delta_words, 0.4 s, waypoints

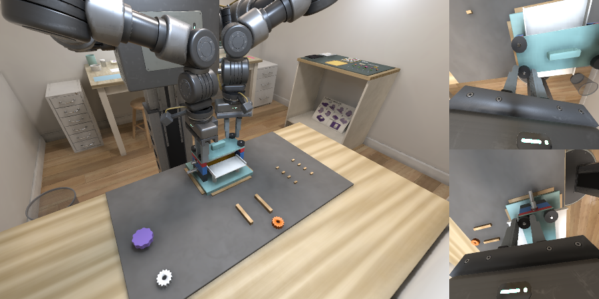R -61 373 475, -1 100 0, -50 0 86, 24. L 31 373 595, 0 100 0, -98 0 -18, 24. Base. Camera 497, 1 59 80, 100 -1 0

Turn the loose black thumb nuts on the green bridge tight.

R right 1 ccw 14 tipright 1 open 15 L left 1 near 1 ccw 15 open 15 B500500500
